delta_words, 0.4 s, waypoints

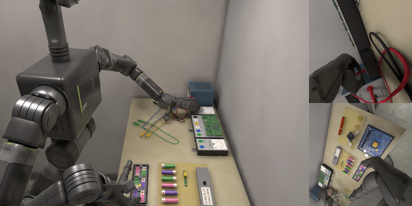R -60 584 500, 34 29 90, 17 92 -36, 96, tips 15 -12 123, 21 106 124, 4 106 125, -13 107 122, -28 104 102. L 246 777 1250, 49 34 80, -85 -1 52, 0, tips 18 -36 106, 19 -55 108, 6 -45 63, -10 -43 56, -22 -42 51. Base. Camera 835, 0 52 85, 100 -1 0

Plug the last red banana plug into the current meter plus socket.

R right 0 tipaway 0 L left 4 down 12 tipaway 0t503483490i504517488m500500501r500501500l501500500 B500500500
